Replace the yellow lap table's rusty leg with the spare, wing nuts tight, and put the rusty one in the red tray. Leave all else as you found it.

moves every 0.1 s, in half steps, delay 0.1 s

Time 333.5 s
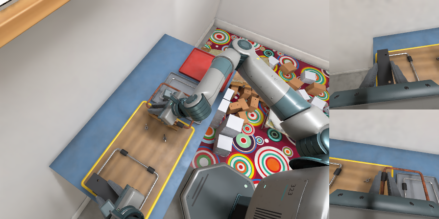C564 R494662333441574534551501586020e584623375 L455656248442574535552500586047e465606147

R601502633e660500551
R601502631e663502539
R601500633e662500526
R599500630e663500516
R599500630498500500500e658498503
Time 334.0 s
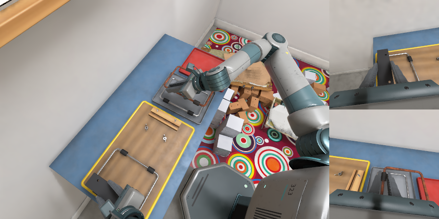C564 R514663360441574533551502586020e621624386 L455656248442574535552500586047e465606146

R601500631e654498493
R601500633e646494485
R601502633500502500500
R596510627
R589524615500502500500
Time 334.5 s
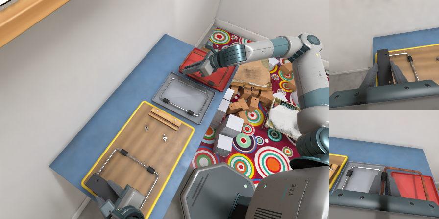C564 R534663388441574532551503586020e655624384 L455656248442574535552500586047e465606146

R566542583
R539552549
R518542519500500500500
hold
hold
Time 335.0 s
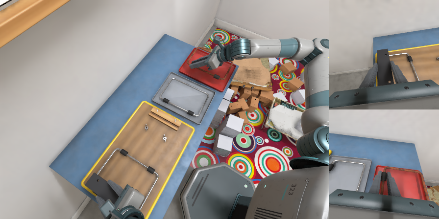C564 R544671401441574533552504586020e670625380 L455656248442574535551500586047e465606146

hold
R504502501
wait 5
R502518500
R502534500
R502544500
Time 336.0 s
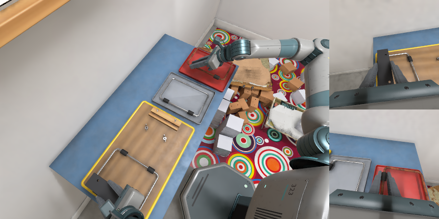C564 R545671401441574533552504586020e671625380 L455656248442574535551500586047e465606146

R502540500
R504534501
R504526501
R504518501
hold
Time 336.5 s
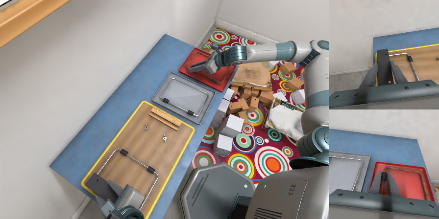C564 R545679401441574533552504586020e671627380 L455656248442574535551500586047e465606146

hold
hold
hold
R502502500500500500514
R502502500500500500510
hold
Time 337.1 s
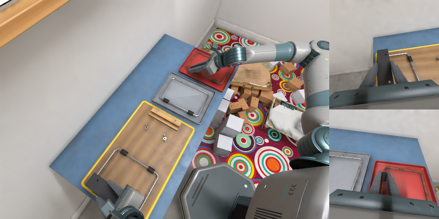C564 R545680401441574533552504586033e671627380 L455656248442574535551500586047e465606146

hold
R502496500
R502474500
R499448496
R485430476
R466426448500498502500e454486517
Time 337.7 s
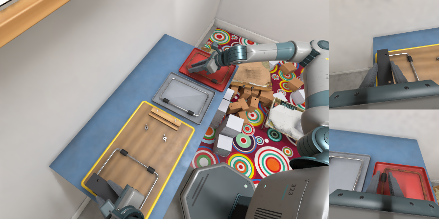C564 R545677401441574533552504586030e670626380 L455656248442574535551500586047e465606146

R445450416e424490524
R429476396500498500500e398494530
R422498383
R419506379500498500500
R419508379
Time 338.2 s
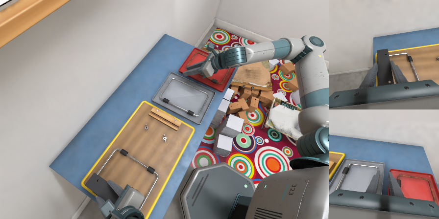C564 R533667385440574532551504586030e657625384 L455656248442574535551500586047e465606146

R420508377
R421508381498498500500e338510505
R425506386e342504497
R439506408500498500500e368500494
R456506429
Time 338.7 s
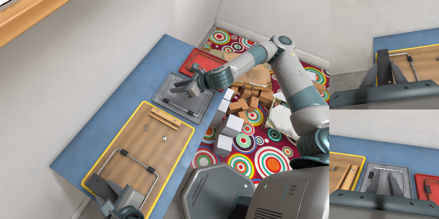C564 R516668359440574531550504587030e628627386 L455656248442574535551500586047e465605147

R475502461
R490500481
hold
hold
hold
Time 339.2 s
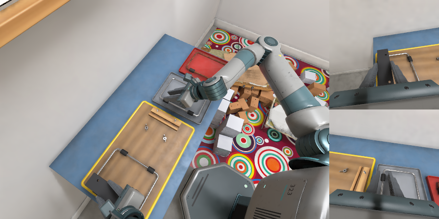C564 R510669350440574531550504587030e616628385 L455656248442574535551500586047e465606147

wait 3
R493520504
R483536508
R483550508
R490550506
R500544502
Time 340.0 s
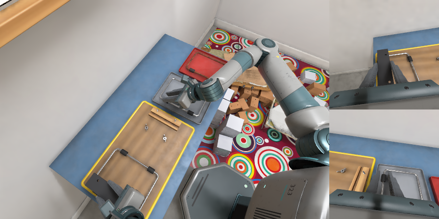C564 R508674351440574531549504587030e614631385 L455656248442574535551500586047e465606146

R504538501
R504524501
R504514501
hold
hold
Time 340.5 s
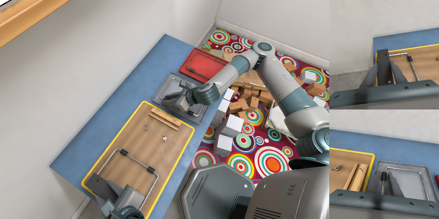C564 R507680351440574531549504587030e615635385 L455656248442574535551500586047e465606147

hold
R502500500500500500470
hold
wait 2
R502492500
R502476500
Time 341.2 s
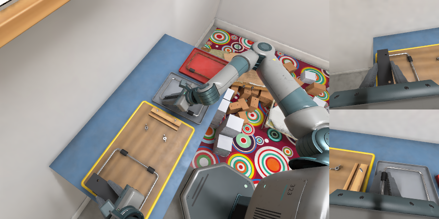C564 R507681351440574531549504587020e615635385 L455656248442574535551500586047e465606146

R502462500e484472500
R504458501
R504466501
R504480501
hold
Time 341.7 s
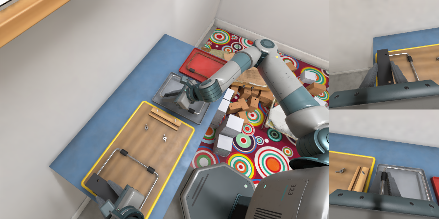C564 R507674351440574531549504587020e615631385 L455656248442574535551500586047e465606147

hold
hold
R500472498
R494446490
R473432460498500500500
R449444425e381462472
